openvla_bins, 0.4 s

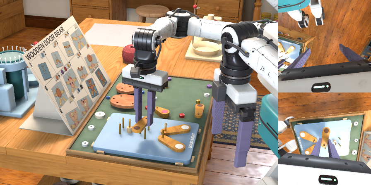R 16 83 1398, -1 89 46, -88 -22 41, 27. L 204 119 1054, -1 89 45, 22 44 -87, 128. Camera 1601, 1 -89 -45

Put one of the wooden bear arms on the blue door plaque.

125 142 125 127 132 130 0 128 128 128 128 128 128 255
